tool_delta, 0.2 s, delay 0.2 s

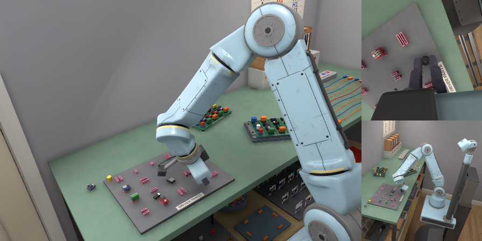R 20 535 649, 36 93 12, 31 0 -95, 13. Base. Camera 577, -4 47 88, 100 8 0

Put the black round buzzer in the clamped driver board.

R576470490492500519487 B500500500
